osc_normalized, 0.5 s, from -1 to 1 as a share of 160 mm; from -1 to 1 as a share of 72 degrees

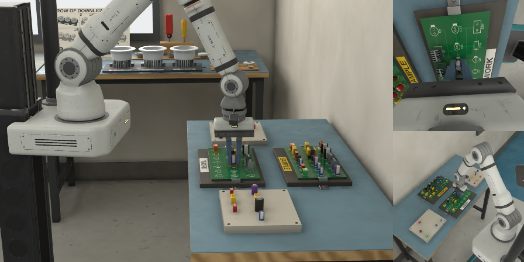R 533 -83 44, 0 0 -100, -99 -16 0, 14. Base. Camera 670 -1866 680, -13 95 -29, 99 13 -1

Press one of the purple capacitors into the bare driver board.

[0.002, 0.005, -0.047, 0.000, 0.000, 0.000, 1.00, 0.000, 0.000, 0.000]
